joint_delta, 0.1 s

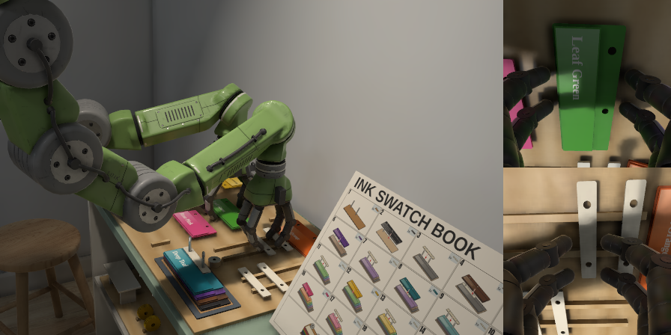R joints -14 14 25 71 125 142 138, 544 -83 778, 0 0 -100, 100 0 0, 26, tips 19 -21 146, 18 21 147, -18 21 147, -18 -21 146. L joints -12 6 43 55 133 130 -34, 545 96 764, 0 0 -100, 100 1 0, 69, tips 18 42 146, 18 -42 146, -18 -43 146, -18 42 146. Torso joints 644. Base. Camera -12 -978 1368, 46 80 -38, 88 -48 5

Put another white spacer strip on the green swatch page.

R500505480500520474520501i500500500m500500500r500501501 Lt500501500i500500500m500499500r500500500 B500500500
